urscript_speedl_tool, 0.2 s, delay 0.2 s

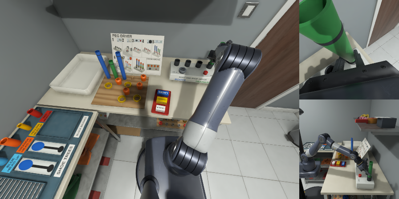R 497 488 707, 33 69 64, 89 0 -47, 31. Base. Head 0 56. Camera 643, 0 83 56, 100 0 0

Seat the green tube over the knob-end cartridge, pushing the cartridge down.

speedl(in_tool([-0.020, 0.000, 0.019, 0.00, 0.00, 0.00]), a=5)
rq_move(255)
set_base([0.000, 0.000, 0.00])
set_head([0.00, 0.00])
